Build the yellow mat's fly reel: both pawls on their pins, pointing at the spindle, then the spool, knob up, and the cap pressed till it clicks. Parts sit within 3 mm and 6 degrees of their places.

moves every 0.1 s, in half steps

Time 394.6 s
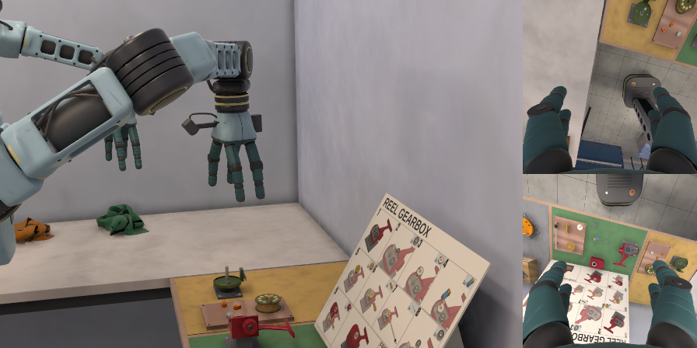C513 R488576575500600500458500591112t519434631i519566631m481566631r481434631e464519502 L418584682500600500542500409112t519566631i519434631m481434631r481566631e348510657

R498500496 L498498496
B502502500
B508508500
B517517500
B525526500
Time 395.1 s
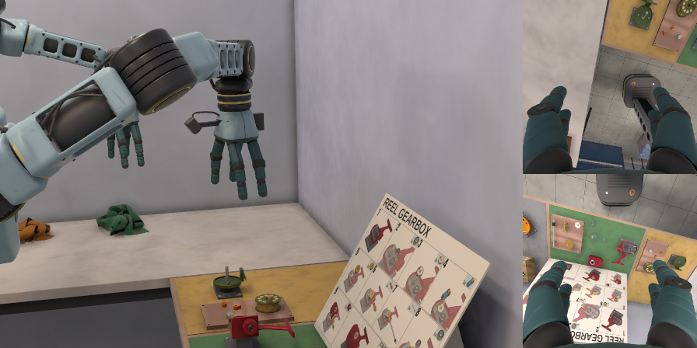C513 R489576578500600500458500591112t519434631i519566631m481566631r481434631e465519507 L419583684500600500542500409112t519566631i519434631m481434631r481566631e350510661

B532533500
B538539501
R499498504 B543544501
B546547500
L497498498 B547548500
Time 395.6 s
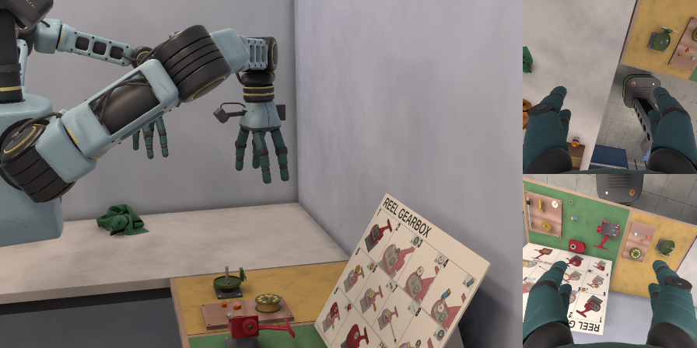C513 R501576610500600500458500591112t519434631i519566631m481566631r481434631e475519534 L431584717500600500542500409112t519566631i519434631m481434631r481566631e359510689

B547548501
B545547501
B543544500
B538539500
B532533500
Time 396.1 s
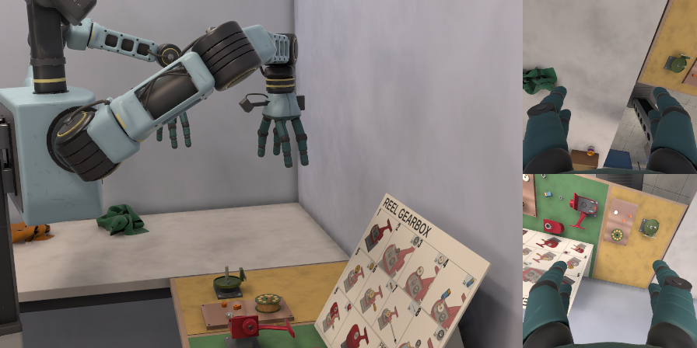C513 R510576639500600499458501591112t519434631i519566631m481566631r481434631e486519565 L440585745500600499542500409112t519566631i519434631m481434631r481566631e370510720

B525526500
B518518500
B509509501
hold
hold
